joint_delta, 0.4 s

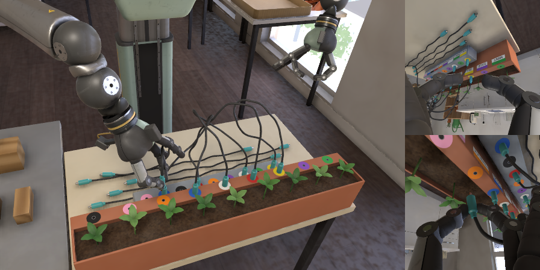R joints 89 36 -91 72 -61 9 -18, 710 -159 194, 26 39 -88, -82 57 0, 6, tips 0 -13 144, 23 87 141, 0 11 146, -23 78 145. L joints 110 84 -106 118 -64 9 -9, 504 354 244, 35 -35 -87, 71 71 0, 24, tips 0 22 129, 23 -101 131, 0 -20 131, -23 -102 129. Torso joints 751. Base. Camera 1162 -278 711, -70 32 -64, 36 93 7

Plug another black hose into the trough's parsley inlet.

R477505485520535484508494t500527484i500500500m500459471r500500500 L503500503500495503501499t500500500i500498498m500499499r500500500 T497 B500500500
